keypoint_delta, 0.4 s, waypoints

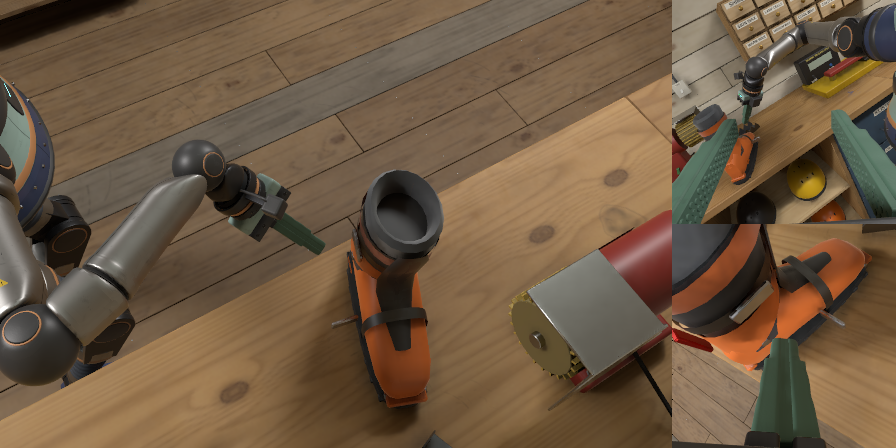R 37 925 487, 68 73 -9, -51 39 -77, 0. L -301 739 956, 20 7 -98, -92 35 -16, 80. Camera 1130, 6 87 49, 100 -7 0

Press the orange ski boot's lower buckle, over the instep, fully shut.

R511589508492494437475501447 L500500500
